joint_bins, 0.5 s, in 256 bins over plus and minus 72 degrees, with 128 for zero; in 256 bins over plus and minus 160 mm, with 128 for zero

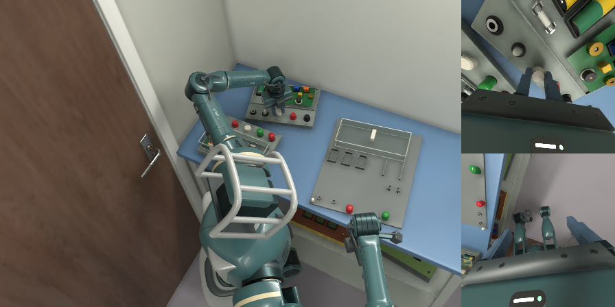R joints 116 38 -87 119 -62 97 -97, 334 -113 1102, 0 0 -100, 0 -100 0, 110. L joints 48 115 -72 103 -78 66 -91, 234 594 906, 0 0 -100, 98 19 0, 26. Torso joints 375. Base. Camera 93 -585 2477, -4 55 -84, 98 -15 -15

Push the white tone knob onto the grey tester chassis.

128 128 128 128 128 128 128 255 127 126 125 127 127 124 128 0 128 128 128 128
